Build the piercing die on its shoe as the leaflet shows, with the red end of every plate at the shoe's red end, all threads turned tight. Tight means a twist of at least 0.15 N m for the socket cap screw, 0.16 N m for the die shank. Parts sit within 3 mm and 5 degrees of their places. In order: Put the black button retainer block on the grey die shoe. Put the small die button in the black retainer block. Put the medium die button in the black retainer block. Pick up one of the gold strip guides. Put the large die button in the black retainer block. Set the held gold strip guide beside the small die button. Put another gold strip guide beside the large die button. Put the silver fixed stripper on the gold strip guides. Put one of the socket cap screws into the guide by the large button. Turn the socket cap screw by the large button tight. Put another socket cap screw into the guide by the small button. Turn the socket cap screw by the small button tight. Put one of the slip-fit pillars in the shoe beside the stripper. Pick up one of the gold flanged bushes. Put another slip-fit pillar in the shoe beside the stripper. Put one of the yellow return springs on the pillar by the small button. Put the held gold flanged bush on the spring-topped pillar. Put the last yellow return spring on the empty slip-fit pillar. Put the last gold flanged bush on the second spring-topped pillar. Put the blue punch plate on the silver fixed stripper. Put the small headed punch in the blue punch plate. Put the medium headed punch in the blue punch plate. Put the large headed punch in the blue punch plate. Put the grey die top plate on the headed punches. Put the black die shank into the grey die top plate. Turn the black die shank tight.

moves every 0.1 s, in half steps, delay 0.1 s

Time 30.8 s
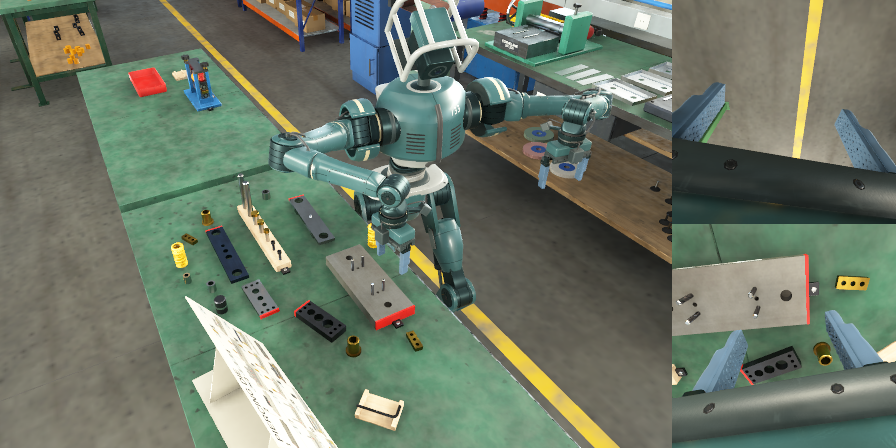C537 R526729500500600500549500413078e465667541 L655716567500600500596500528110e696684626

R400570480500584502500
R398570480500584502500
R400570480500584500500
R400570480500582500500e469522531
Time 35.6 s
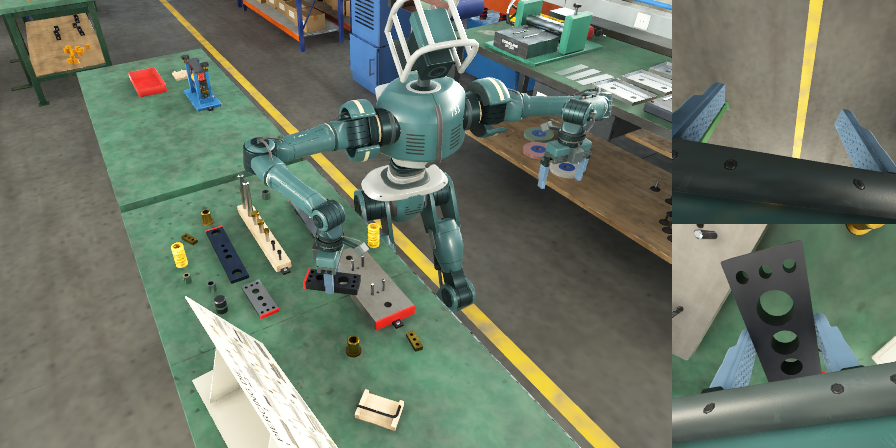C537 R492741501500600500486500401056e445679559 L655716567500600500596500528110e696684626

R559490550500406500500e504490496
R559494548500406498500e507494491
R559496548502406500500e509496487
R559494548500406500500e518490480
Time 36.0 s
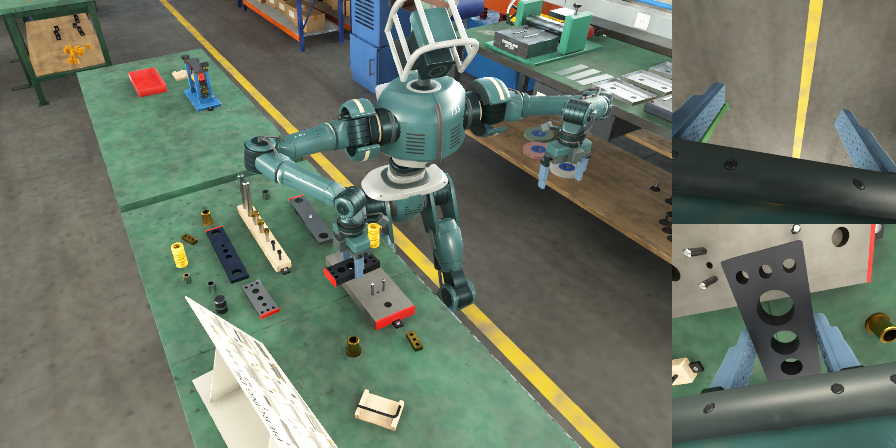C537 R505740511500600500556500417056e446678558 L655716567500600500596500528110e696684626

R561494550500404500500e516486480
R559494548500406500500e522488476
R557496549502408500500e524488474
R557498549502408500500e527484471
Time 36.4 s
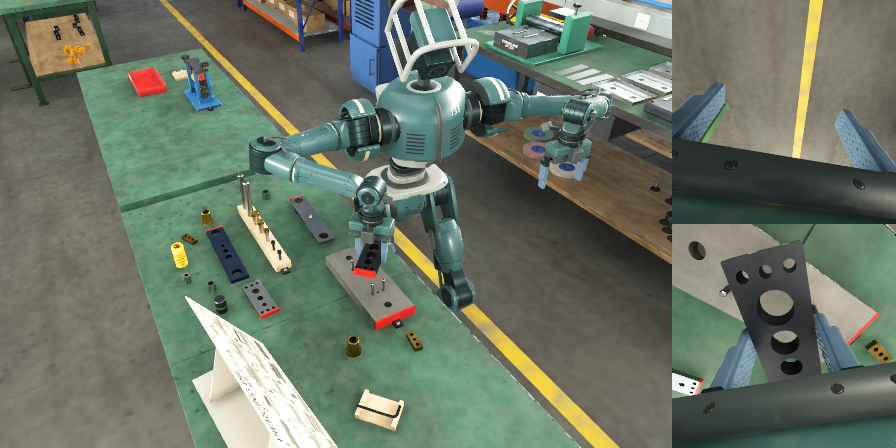C537 R518740522499600500597501476056e450675553 L655716567500600500596500528110e696684626

R557506545500412498500e533490469
R550516539500422498500e535496468
R533526527500448500500e526500475
R516530515500474500500
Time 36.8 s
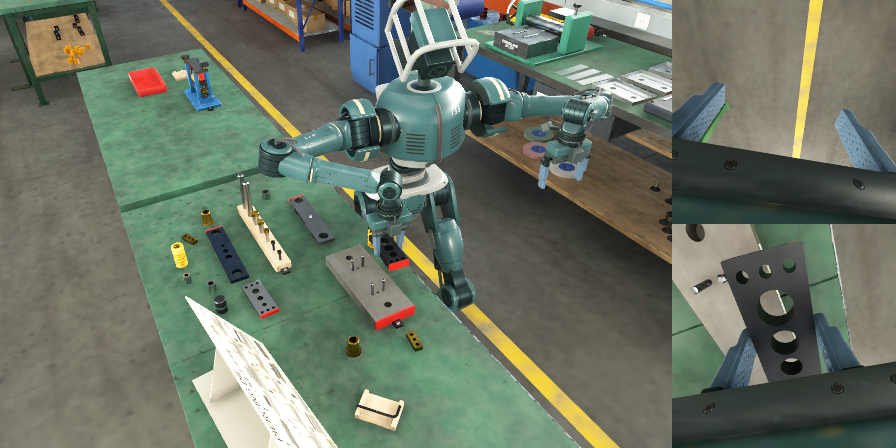C537 R530744531500600500592500538056e457674546 L655716567500600500596500528110e696684626

R505520508
hold
R500494500500500500500
hold
hold
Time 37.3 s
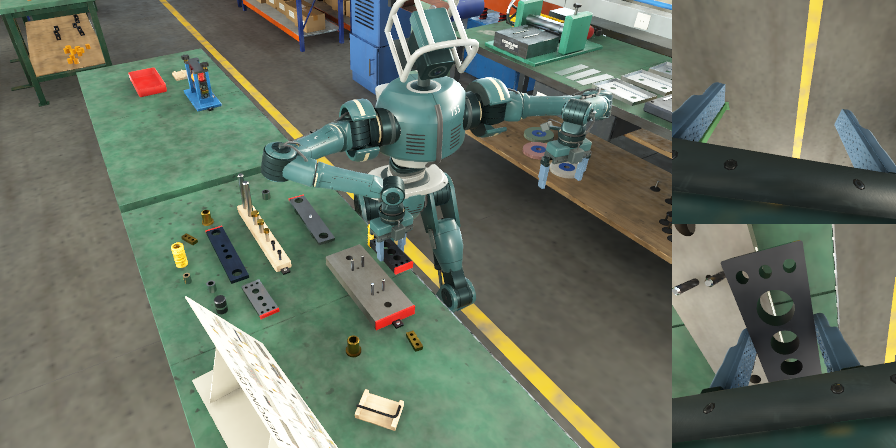C537 R531748533500600500589500545056e459675543 L655716567500600500596500528110e696684626

R481494490
R460496478
R441498468
R432500465498502500500
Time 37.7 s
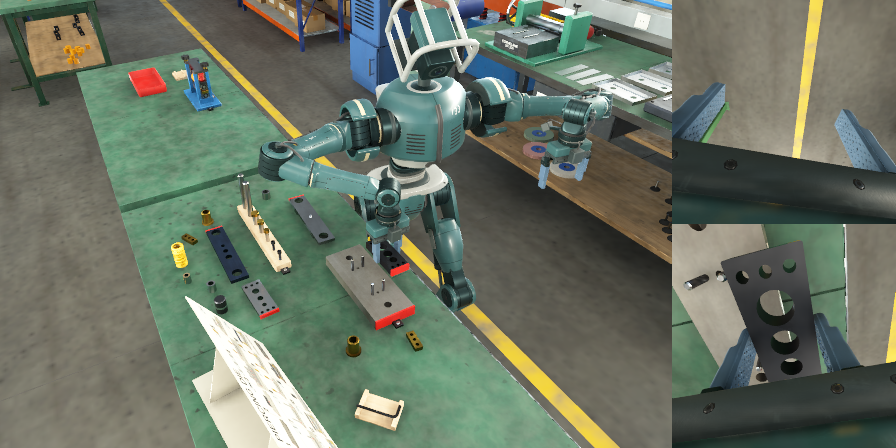C537 R527748530500600500589500545056e456676546 L655716567500600500596500528110e696684626

R443502471
R462504482
R483506492500500500500
R498506498
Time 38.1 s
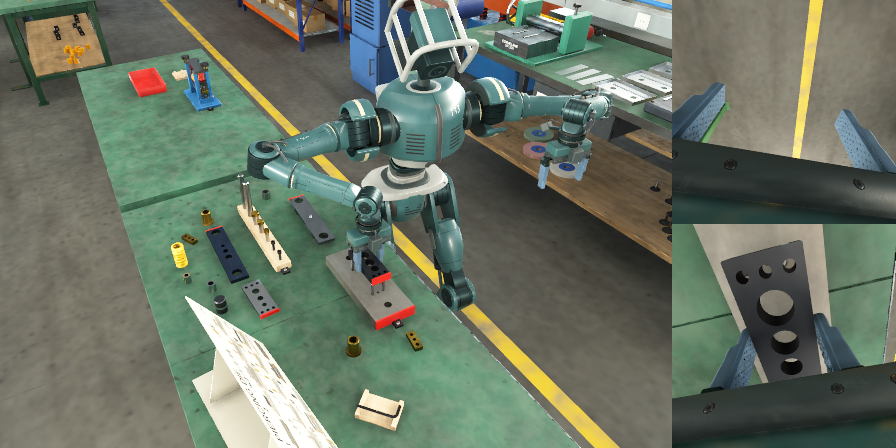C537 R514751524500600500590500544056e448680555 L655716567500600500596500528110e696684626

R502502500
hold
hold
R500510500
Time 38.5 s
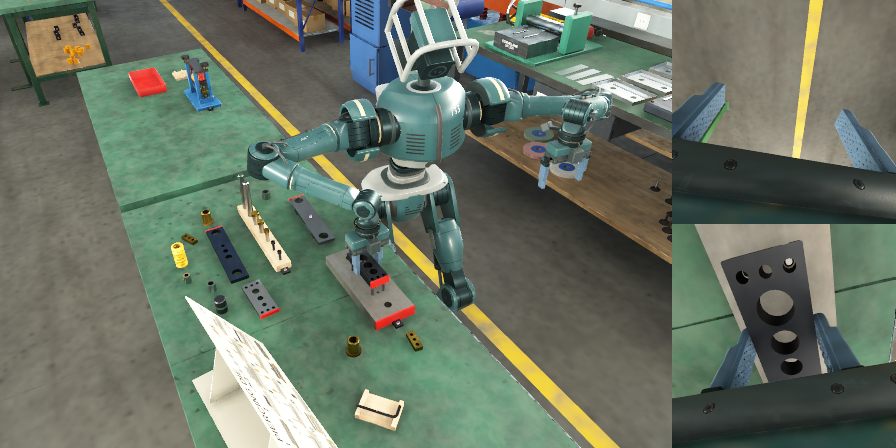C537 R514752524500600500590500544056e448680554 L655716567500600500596500528110e696684626

R500524500e505500493
R502532500e507502491
R502530500500500500500e507506491
R500524500e504506496
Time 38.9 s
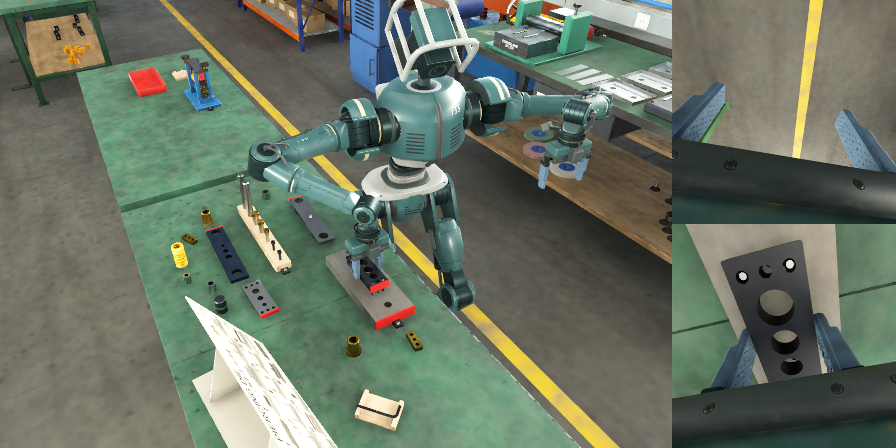C537 R514758524500600500590500544056e449681553 L655716567500600500596500528110e696684626

R500520500500500500510e502500496
hold
hold
hold
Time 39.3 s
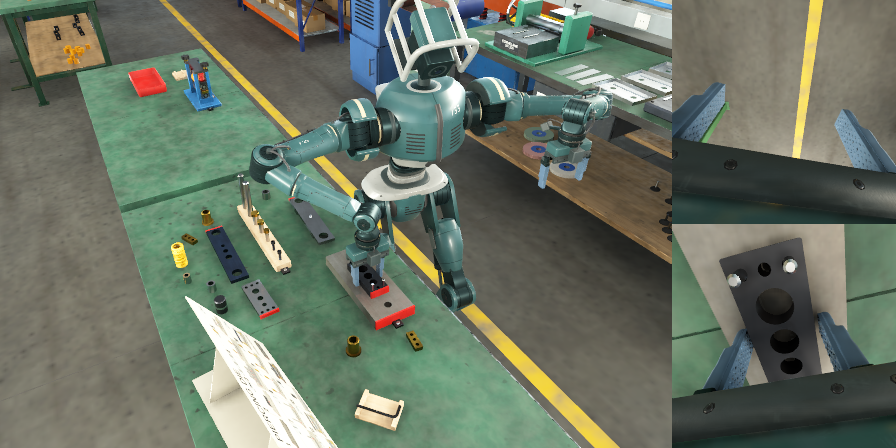C537 R514762523500600500590500545066e450681552 L655716567500600499596500528110e696684626

R500498502
R500480502
R496458500500502500471
R476446502500514500500
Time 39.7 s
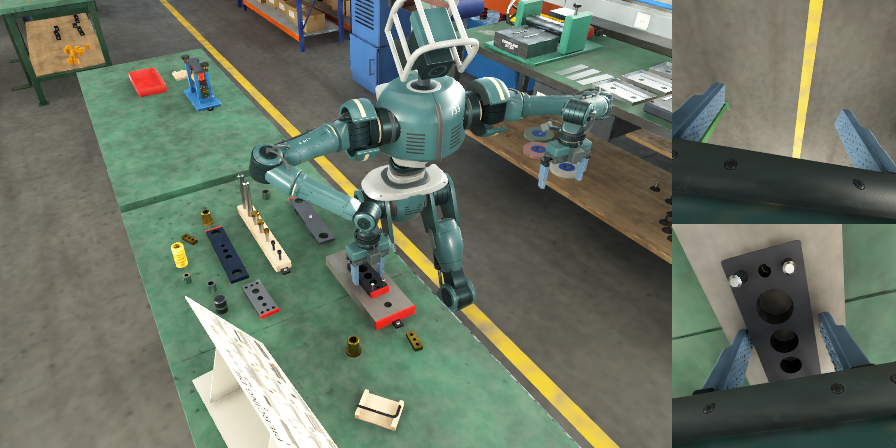C537 R514760524500600500590500545066e450681552 L655716567500600500596500528110e696684626

R450446505500528500500
R416462508500546500500
R387480511500564500500
R372490511500572500500
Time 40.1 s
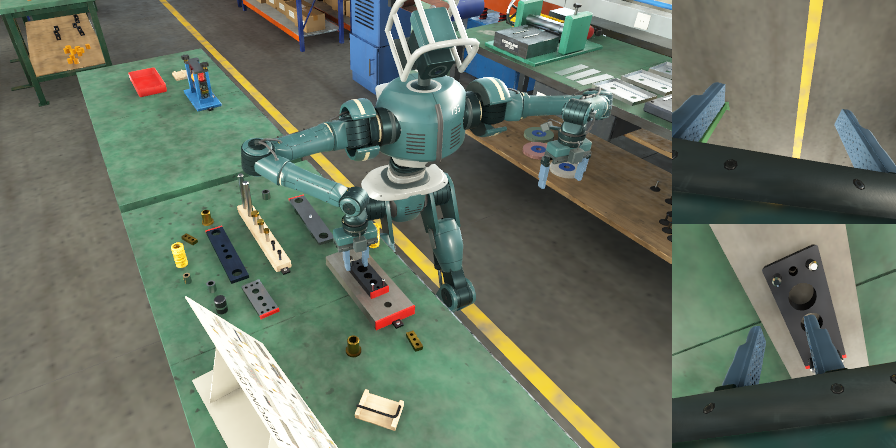C537 R503749525500600500597500524037e441682565 L655716567500600500596500528110e696684626

R368494511502576502500
R368496511502576502500e480546598
R367498513500576502500e489546592
R367498513500574502500e496536579
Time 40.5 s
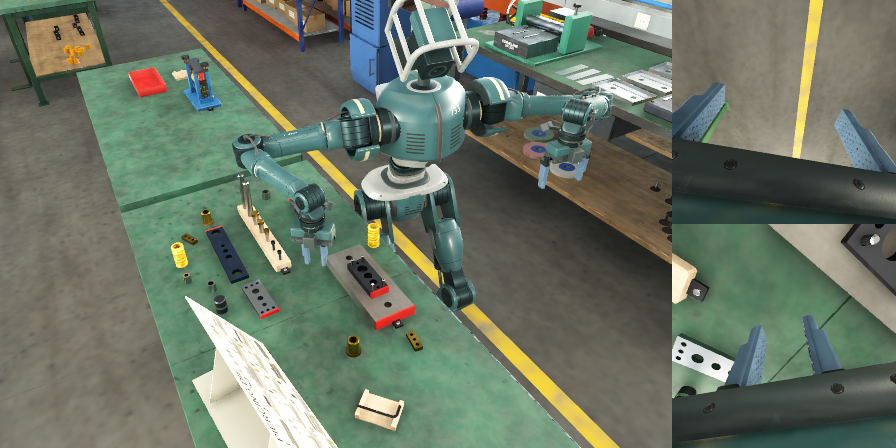C537 R475748527501600500595500468037e433692589 L655716567500600500596500528110e696684626

R366496511500574502500e500522560
R366496509500576502500e502518544
R368496511500576502500e503514532
R368494511500574502500e502508518
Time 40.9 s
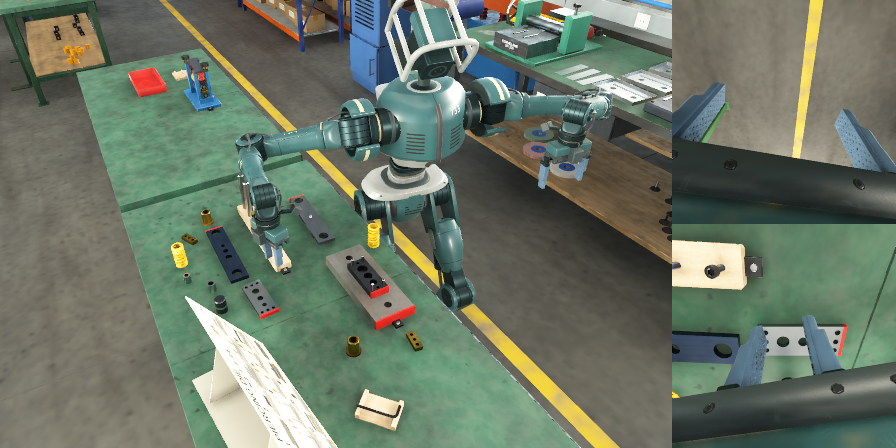C537 R446747530501600500562500421037e432699604 L655716567500600500596500528110e696684626

R368494509500574502500e500502504
R366496509500576502500e499498492
R366496509500576502500e498492480
R368500509500574502500e497488468
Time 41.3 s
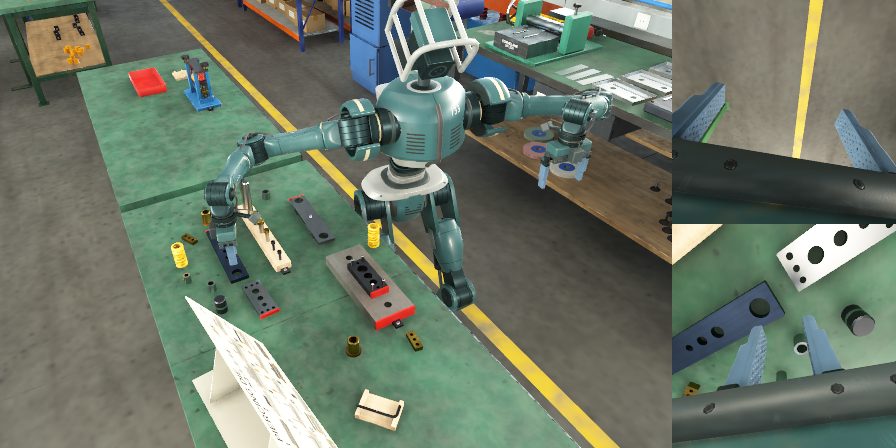C537 R417746533501600500509500400037e433700606 L655716567500600499596500528110e696684626

R372508507500572502500e498482456
R390524505500562502500e499482450
R414538502500548504500e501484450
R444546502500530504500
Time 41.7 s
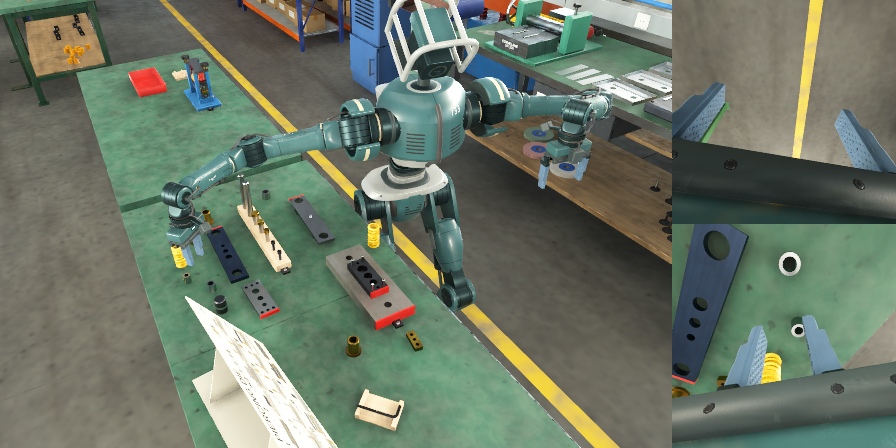C537 R390749536502600500457501410037e432697597 L655716567500600500596500528110e696684626

R474542499498512504500
R490526497
R496508496500500502500
hold
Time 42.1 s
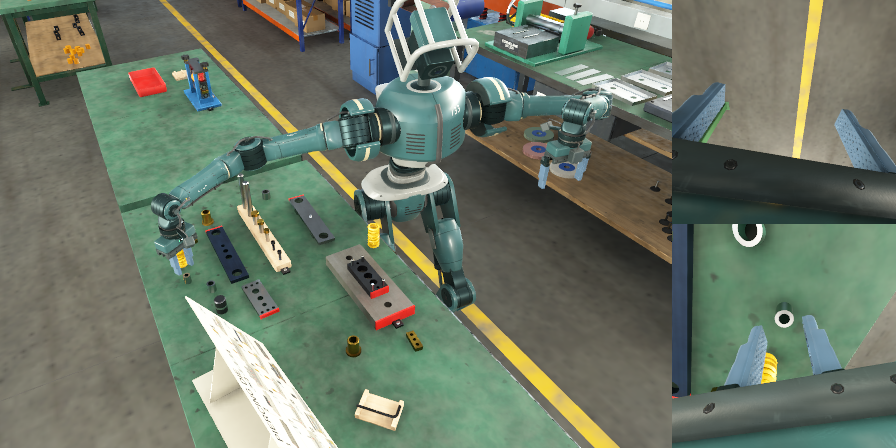C537 R382757537501600500445500417037e433696592 L655716567500600500596500528110e696684626

hold
R500514500
R500528502
R500534502
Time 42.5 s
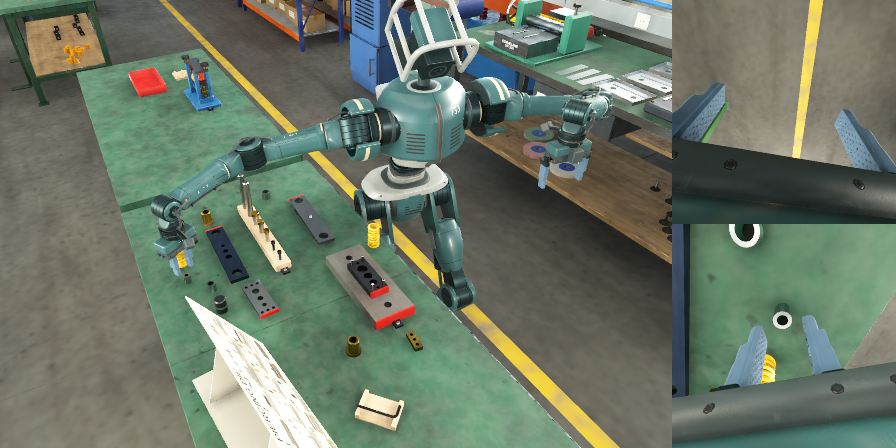C537 R382760537500600500445500417037e433696591 L655716567500600500596500528110e696684626

R500530500498500502463
R500518500
hold
hold
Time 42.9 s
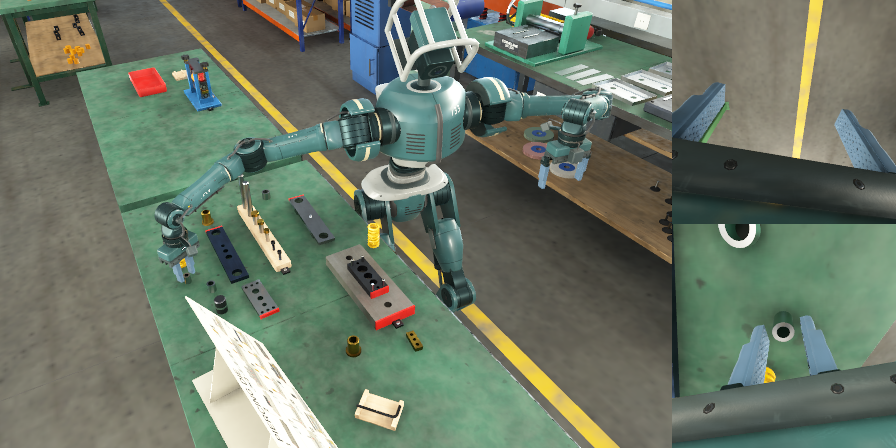C537 R382765537499600500445499417024e433696592 L655716567500600500596500528110e696684626

hold
hold
R500496500
R502478500
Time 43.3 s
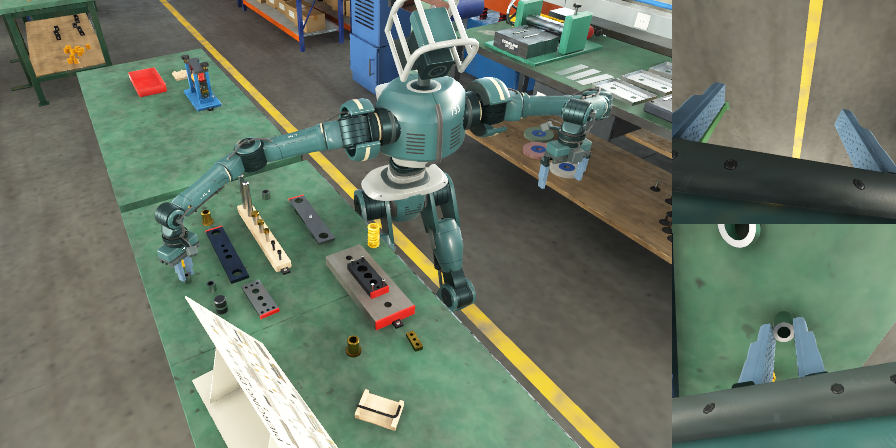C537 R382765537499600499445499417020e433696592 L655716567500600500596500528110e696684626

R508456499
R532440495502502498500e498504524
R562436492502504498500e498510536
R591446487500506500500e499514546
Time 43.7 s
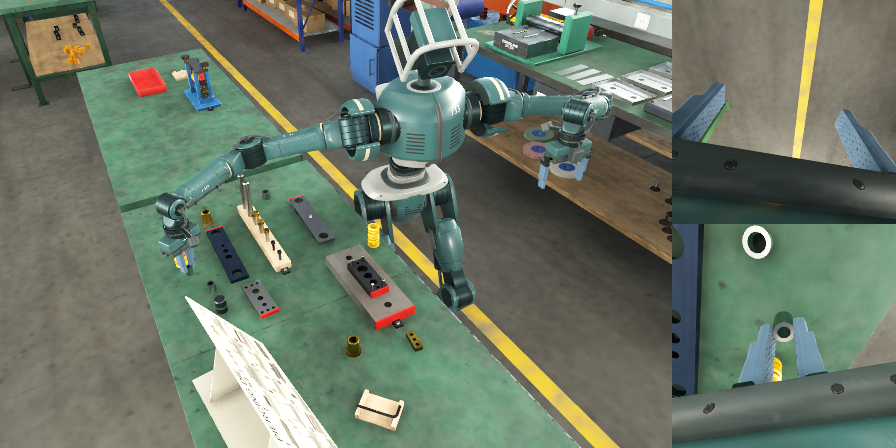C537 R387754536500600500444500417020e432696595 L655716567500600500596500528110e696684626

R613462485500506500500e502518544
R625476482500506500500e503516530
R629484481502508498500e501508514
R631490481502508496500e500502502
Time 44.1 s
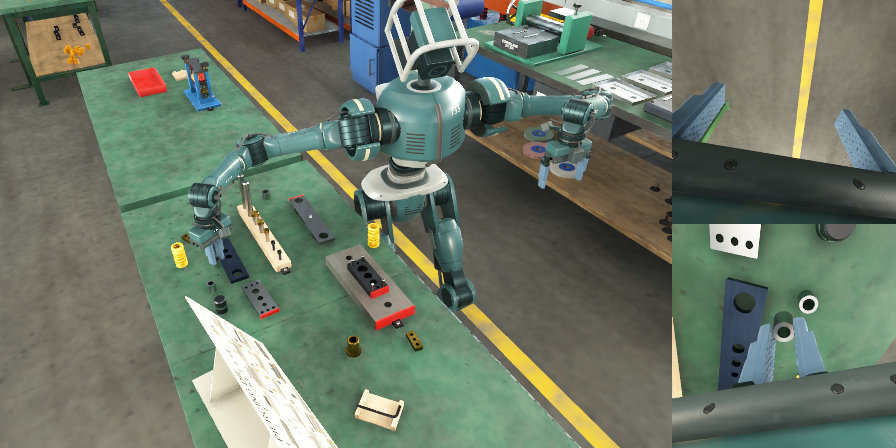C537 R416746532498600500439499420020e433700605 L655716567500600500596500528110e696684626

R631492481502508498500e499498494
R633494481500506498500e500498478
R631494481500506498500e499492470
R631492479500508498500e498482458
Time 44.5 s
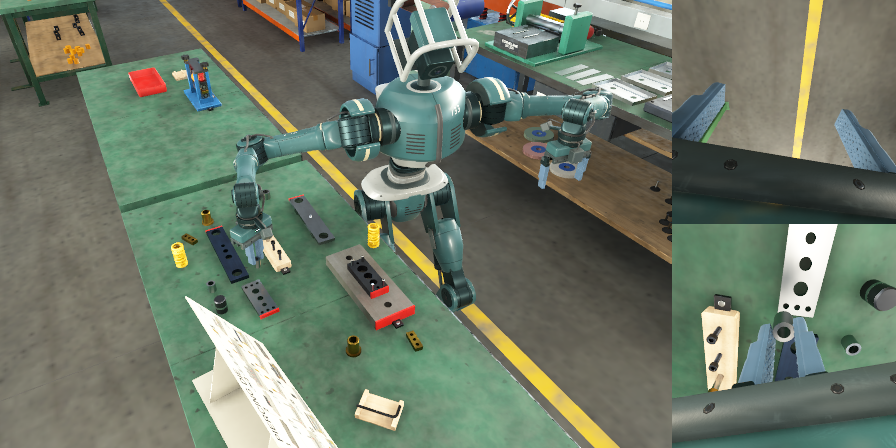C537 R444744527498600499435498424020e432699601 L655716567500600500596500528110e696684626

R633492479502508498500e498474444
R631492481502506498500e503468431
R631492481500506498500e508462423
R631492481500508498500
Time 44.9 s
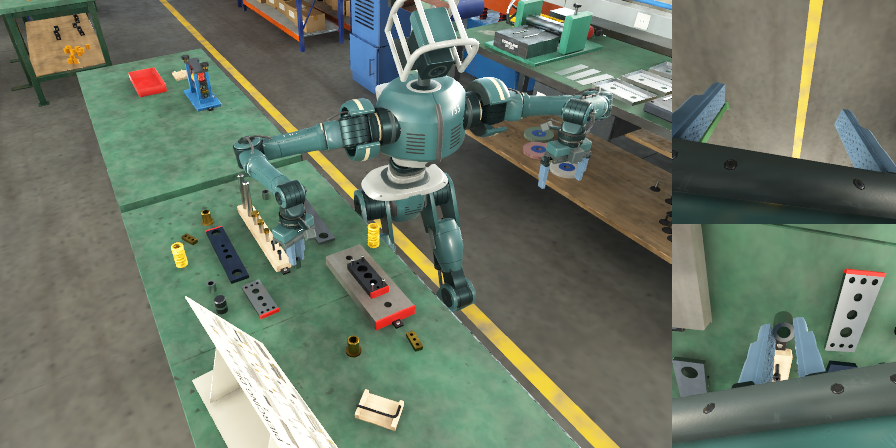C537 R472742523498600499431498427020e433692586 L655716567500600500596500528110e696684626

R633492481502508498500
R631494481502508498500
R631496481500508498500
R623504482500506498500e564450399
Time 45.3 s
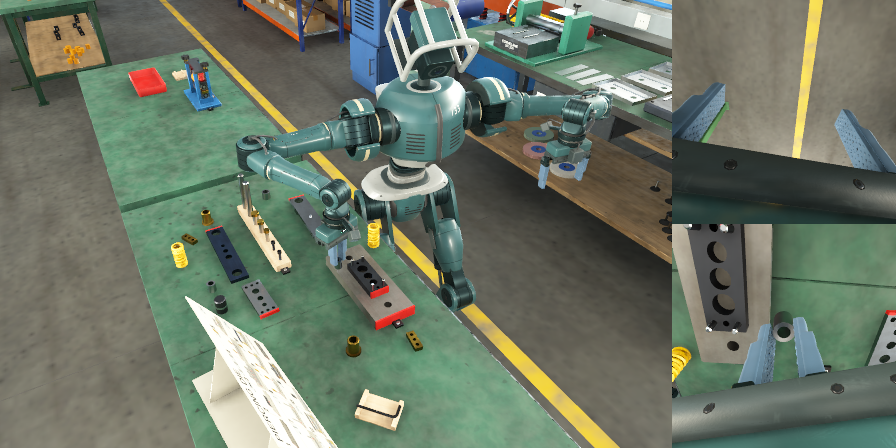C537 R498740519499600500427499431020e439683569 L655716567500600500596500528110e696684626

R607514483500506498500e564460415
R571526489e552480441
R538536494
R514526497500502498500
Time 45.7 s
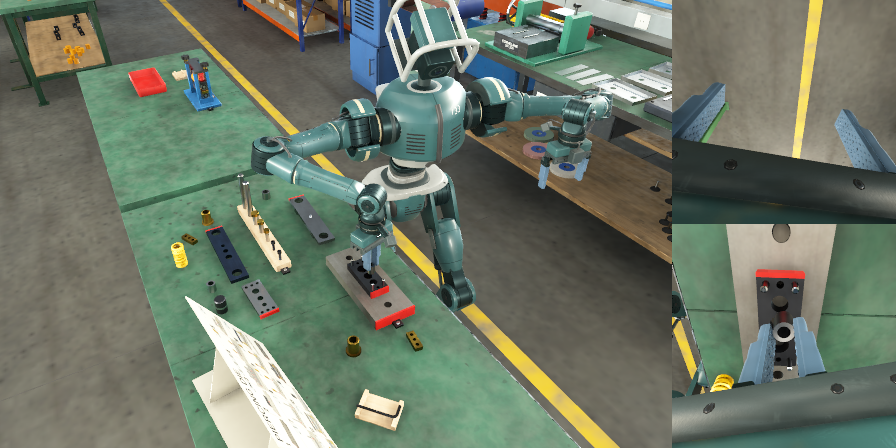C537 R517744516499600499425499433020e452675551 L655716567500600500596500528110e696684626

hold
hold
hold
R498510500
R498522500
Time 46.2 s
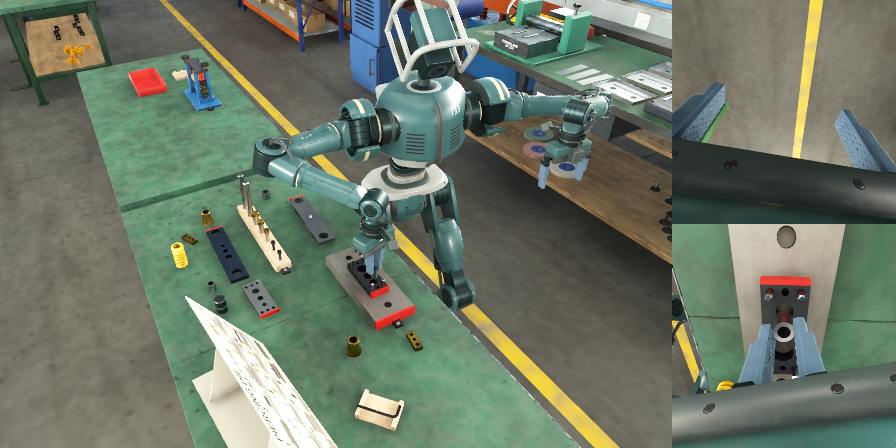C537 R518747516500600499425499434020e453675549 L655716567500600500596500528110e696684626

R498524498498500502500
R500520500
R500516500
R500512500
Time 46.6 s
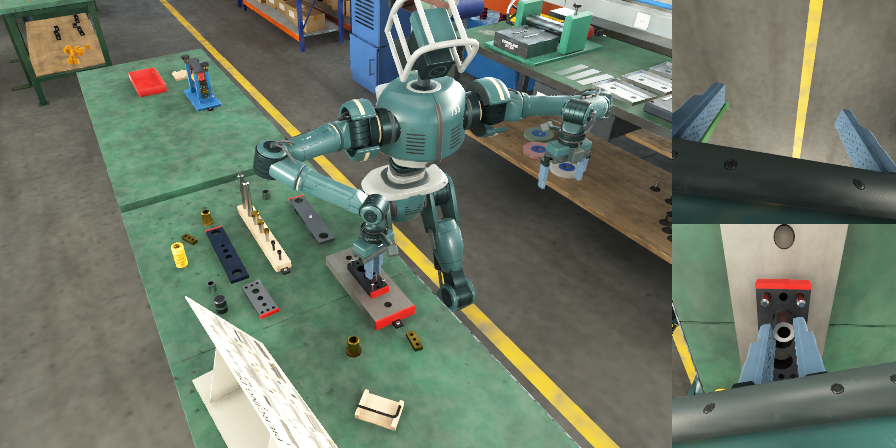C537 R518751516499600499425498434020e454677548 L655716567500600500596500528110e696684626

hold
hold
R500502502
hold
